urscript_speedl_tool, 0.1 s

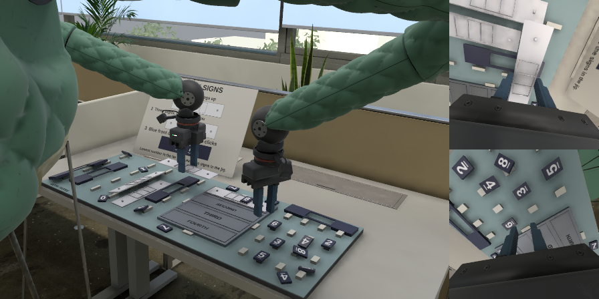R 109 481 939, -1 100 0, -83 0 -56, 27. L -92 481 1203, 0 100 0, 58 0 82, 44. Camera 560, 1 34 94, 100 -3 0

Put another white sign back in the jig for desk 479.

speedl(in_tool([0.242, 0.088, -0.001, 0.00, 0.03, 0.62]), a=5) # right
rq_move(193) # right
speedl(in_tool([-0.270, -0.083, 0.003, 0.00, 0.00, 0.00]), a=5) # left
rq_move(167) # left
